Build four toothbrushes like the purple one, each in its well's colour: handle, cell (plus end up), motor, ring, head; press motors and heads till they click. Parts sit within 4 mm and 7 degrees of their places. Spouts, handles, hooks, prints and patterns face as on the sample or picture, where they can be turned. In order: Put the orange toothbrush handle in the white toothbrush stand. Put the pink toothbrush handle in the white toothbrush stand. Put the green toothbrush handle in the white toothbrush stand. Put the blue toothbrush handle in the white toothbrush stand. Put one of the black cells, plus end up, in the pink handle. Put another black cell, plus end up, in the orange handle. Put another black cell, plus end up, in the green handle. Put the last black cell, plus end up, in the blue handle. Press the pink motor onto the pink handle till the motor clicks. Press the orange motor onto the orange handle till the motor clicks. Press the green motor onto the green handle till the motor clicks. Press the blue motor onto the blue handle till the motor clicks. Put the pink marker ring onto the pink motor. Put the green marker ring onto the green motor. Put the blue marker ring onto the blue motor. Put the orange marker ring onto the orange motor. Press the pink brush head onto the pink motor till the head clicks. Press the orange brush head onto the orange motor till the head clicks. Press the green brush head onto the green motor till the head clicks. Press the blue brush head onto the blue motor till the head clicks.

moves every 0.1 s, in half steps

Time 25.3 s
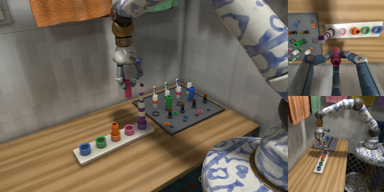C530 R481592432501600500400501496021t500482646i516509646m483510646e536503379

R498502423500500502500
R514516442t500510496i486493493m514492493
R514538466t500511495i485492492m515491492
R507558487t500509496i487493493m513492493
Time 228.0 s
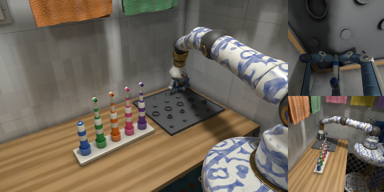C530 R539638507497599513402494520015t500484632i513507632m487507632e557553423

Rt500504500i496498500m504498500
Ri496498500m504498500
Rt500499500i499500500m501500500
Rt500502498i495497496m505497496
Rt500506495i491495492m509495492
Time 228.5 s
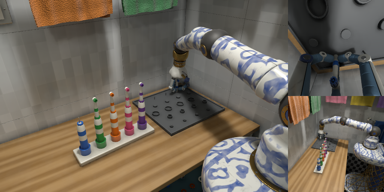C530 R539638507497599513402494520011t500486632i511506633m489506633e557553423

R500498500t500509494i488493490m512493490
R500488500i489494492m511494492
R500478500t500507496
R500466498
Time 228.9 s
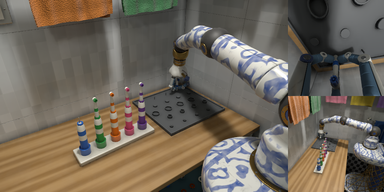C530 R539635507497599513402494520008t500487631i510506632m490506631e557552422

R502456490
R504448468
R502446443
R495450420
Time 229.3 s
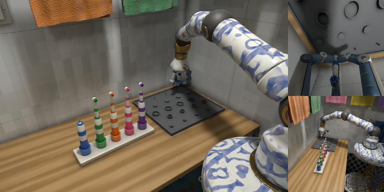C530 R540625501496599513402494520008t500487631i510506632m490505631e555535417

R488454408498500500500e474398438
R474458405496500499500
R456462411
R439464421494500499500
